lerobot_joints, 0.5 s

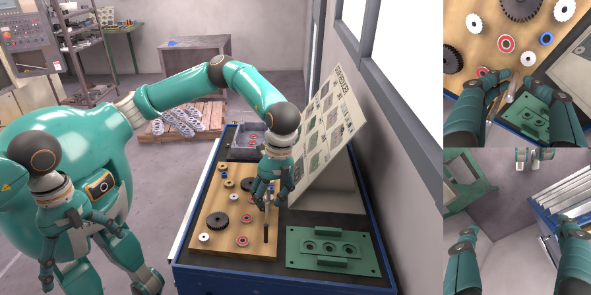R joints 109 68 -55 122 114 -103 -6, 367 -149 1074, 0 0 -100, 0 100 0, 126, tips 0 -75 146, 12 74 147, -12 74 147. L joints 124 61 -102 75 -59 85 91, 567 226 1009, -8 -7 -99, 53 84 -10, 20, tips 0 19 145, 12 -18 147, -12 -18 147. Torso joints 437. Base. Camera 842 -281 1534, -54 66 -52, 80 59 -8
{"right_j1.pos": 109.2, "right_j2.pos": 67.8, "right_j3.pos": -54.9, "right_j4.pos": 122.3, "right_j5.pos": 113.8, "right_j6.pos": -103.1, "right_j7.pos": -6.2, "right_grip.pos": 100, "right_thumb_x.pos": 0.0, "right_thumb_y.pos": -74.9, "right_thumb_z.pos": 145.6, "right_index_x.pos": 11.5, "right_index_y.pos": 73.7, "right_index_z.pos": 146.7, "right_middle_x.pos": -11.5, "right_middle_y.pos": 73.7, "right_middle_z.pos": 146.7, "left_j1.pos": 124.2, "left_j2.pos": 61.5, "left_j3.pos": -102.1, "left_j4.pos": 74.8, "left_j5.pos": -59.3, "left_j6.pos": 84.6, "left_j7.pos": 91.4, "left_grip.pos": 16, "left_thumb_x.pos": 0.0, "left_thumb_y.pos": 18.9, "left_thumb_z.pos": 145.4, "left_index_x.pos": 11.5, "left_index_y.pos": -17.7, "left_index_z.pos": 146.8, "left_middle_x.pos": -11.5, "left_middle_y.pos": -17.9, "left_middle_z.pos": 146.6, "t1.pos": 437.2, "forward.pos": 0.0, "left.pos": 0.0, "turn_left.pos": 0.0}

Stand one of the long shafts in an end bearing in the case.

{"right_j1.pos": 109.2, "right_j2.pos": 67.8, "right_j3.pos": -54.9, "right_j4.pos": 122.3, "right_j5.pos": 113.8, "right_j6.pos": -103.1, "right_j7.pos": -6.2, "right_grip.pos": 100, "right_thumb_x.pos": 0.0, "right_thumb_y.pos": -74.9, "right_thumb_z.pos": 145.6, "right_index_x.pos": 11.5, "right_index_y.pos": 73.6, "right_index_z.pos": 146.8, "right_middle_x.pos": -11.5, "right_middle_y.pos": 73.6, "right_middle_z.pos": 146.8, "left_j1.pos": 124.1, "left_j2.pos": 61.5, "left_j3.pos": -102.0, "left_j4.pos": 74.8, "left_j5.pos": -59.3, "left_j6.pos": 84.6, "left_j7.pos": 91.4, "left_grip.pos": 5, "left_thumb_x.pos": 0.0, "left_thumb_y.pos": 11.2, "left_thumb_z.pos": 145.4, "left_index_x.pos": 11.5, "left_index_y.pos": -8.9, "left_index_z.pos": 146.9, "left_middle_x.pos": -11.5, "left_middle_y.pos": -10.5, "left_middle_z.pos": 146.7, "t1.pos": 437.2, "forward.pos": 0.0, "left.pos": 0.0, "turn_left.pos": 0.0}
